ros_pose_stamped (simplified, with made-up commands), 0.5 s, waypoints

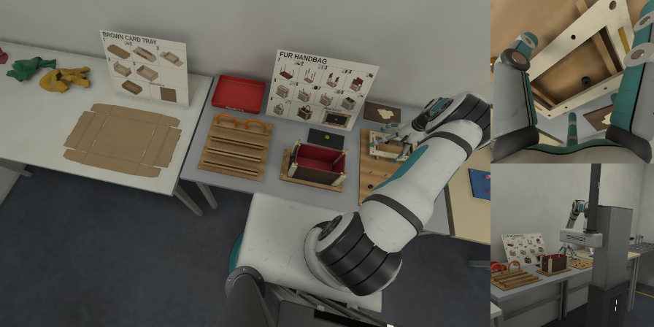R 633 -351 33, 0 0 -100, 100 3 0, 156, tips 0 -86 147, 113 -36 129, 50 70 147, -50 70 147, -110 -35 132. Base. Camera 1 198 938, 38 9 -92, 24 -97 0
pose: {position: {x: 0.6326, y: -0.3508, z: 0.0326}, orientation: {x: -0.698, y: -0.716, z: -0.001, w: 0.001}}
gripper: {position: 0.1565}
thumb: {thumb_x: 0.0000, thumb_y: -0.0864, thumb_z: 0.1467}
index: {index_x: 0.1128, index_y: -0.0365, index_z: 0.1292}
middle: {middle_x: 0.0503, middle_y: 0.0699, middle_z: 0.1467}
ring: {ring_x: -0.0503, ring_y: 0.0699, ring_z: 0.1467}
little: {little_x: -0.1097, little_y: -0.0353, little_z: 0.1322}
base: {forward: 0.0000, left: 0.0000, turn_left: 0.000}

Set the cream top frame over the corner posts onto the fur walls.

pose: {position: {x: 0.6325, y: -0.3508, z: 0.0263}, orientation: {x: -0.699, y: -0.716, z: 0.000, w: 0.000}}
gripper: {position: 0.1446}
thumb: {thumb_x: 0.0000, thumb_y: -0.0785, thumb_z: 0.1467}
index: {index_x: 0.1130, index_y: -0.0365, index_z: 0.1295}
middle: {middle_x: 0.0463, middle_y: 0.0639, middle_z: 0.1467}
ring: {ring_x: -0.0463, ring_y: 0.0639, ring_z: 0.1468}
little: {little_x: -0.1130, little_y: -0.0364, little_z: 0.1288}
